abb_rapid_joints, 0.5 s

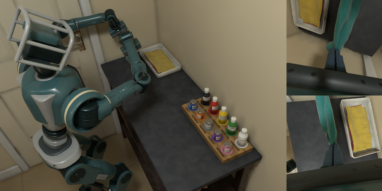R joints 77 -2 -67 67 -123 79 -10, 574 118 975, 37 31 -88, 91 -33 26, 2. L joints 97 40 -95 69 -97 76 -78, 637 295 981, 31 5 -95, -91 32 -28, 2. Torso joints 371. Base. Camera -214 -956 1897, 44 58 -69, 73 -68 -11
T_ROB_R: MoveAbsJ [77.2,-2.1,-67.5,67.3,-122.8,79.1,-10.0], vmax, fine, tool0;
T_ROB_R: g_MoveTo 1.7;
T_ROB_L: MoveAbsJ [96.5,39.7,-95.3,68.7,-96.6,76.3,-77.9], vmax, fine, tool0;
T_ROB_L: g_MoveTo 1.8;
Set_torso [370.6];
Set_base [0.0,0.0,0.0];

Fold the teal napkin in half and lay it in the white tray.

T_ROB_R: g_MoveTo 0.0;
T_ROB_L: g_MoveTo 0.0;
Set_base [0.2,0.1,0.0];
